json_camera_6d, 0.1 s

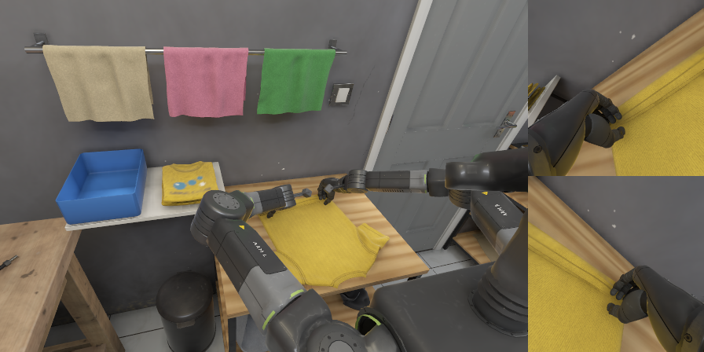R 247 97 1121, -11 74 66, -37 -65 66, 14, tips 15 32 125, 21 61 125, 3 61 126, -13 62 122, -28 64 109. L 13 139 1039, -11 74 67, 36 65 -66, 14, tips 15 -33 124, 21 -61 125, 4 -62 125, -13 -62 122, -28 -64 110. Base. Camera 731, 6 -81 -58
{"right": {"position": [0.247, 0.097, 1.121], "rotation": [-0.922, 0.173, -0.347, -0.372, -0.651, 0.662], "gripper": 0.014, "thumb": [0.015, 0.032, 0.125], "index": [0.021, 0.061, 0.125], "middle": [0.003, 0.061, 0.126], "ring": [-0.013, 0.062, 0.122], "little": [-0.028, 0.064, 0.109]}, "left": {"position": [0.013, 0.139, 1.039], "rotation": [0.926, -0.168, 0.339, 0.362, 0.653, -0.665], "gripper": 0.014, "thumb": [0.015, -0.033, 0.124], "index": [0.021, -0.061, 0.125], "middle": [0.004, -0.062, 0.125], "ring": [-0.013, -0.062, 0.122], "little": [-0.028, -0.064, 0.110]}, "base": [0.000, 0.000, 0.000]}

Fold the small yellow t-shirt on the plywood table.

{"right": {"position": [0.247, 0.099, 1.123], "rotation": [-0.922, 0.177, -0.344, -0.374, -0.636, 0.675], "gripper": 0.028, "thumb": [0.016, 0.022, 0.125], "index": [0.021, 0.069, 0.126], "middle": [0.003, 0.071, 0.125], "ring": [-0.013, 0.069, 0.122], "little": [-0.027, 0.071, 0.109]}, "left": {"position": [0.012, 0.140, 1.041], "rotation": [0.923, -0.177, 0.343, 0.373, 0.637, -0.675], "gripper": 0.027, "thumb": [0.014, -0.022, 0.125], "index": [0.021, -0.069, 0.126], "middle": [0.004, -0.070, 0.125], "ring": [-0.013, -0.069, 0.122], "little": [-0.027, -0.071, 0.109]}, "base": [0.000, 0.000, 0.000]}
